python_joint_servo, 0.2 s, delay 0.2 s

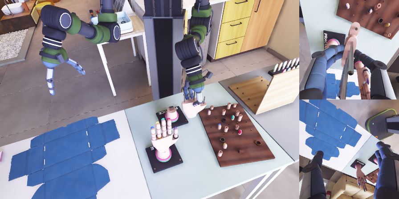R joints 3 14 115 -11 -91 -167, 564 -269 353, -1 0 -100, -94 35 0, 126, tips 0 -75 146, 12 74 147, -12 74 147. L joints -6 -8 115 -26 -77 -139, 453 229 199, -3 -1 -100, 80 60 -3, 21, tips 0 19 144, 12 -18 146, -12 -22 146. Torso joints 800. Base. Camera 1031 237 792, -67 -24 -71, -24 97 -10
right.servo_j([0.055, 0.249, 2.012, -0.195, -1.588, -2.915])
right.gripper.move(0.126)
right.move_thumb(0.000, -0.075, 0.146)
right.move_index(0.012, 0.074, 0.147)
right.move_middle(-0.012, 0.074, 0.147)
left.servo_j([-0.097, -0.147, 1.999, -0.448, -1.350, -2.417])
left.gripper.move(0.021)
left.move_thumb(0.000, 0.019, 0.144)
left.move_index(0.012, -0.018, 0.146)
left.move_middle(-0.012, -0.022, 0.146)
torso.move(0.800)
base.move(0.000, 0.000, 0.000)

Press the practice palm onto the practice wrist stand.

right.servo_j([0.055, 0.250, 2.011, -0.194, -1.587, -2.914])
left.servo_j([-0.402, -0.183, 2.038, -0.566, -1.509, -2.149])
left.gripper.move(0.007)
left.move_thumb(0.000, -0.001, 0.136)
left.move_index(0.012, -0.003, 0.141)
left.move_middle(-0.012, -0.007, 0.141)
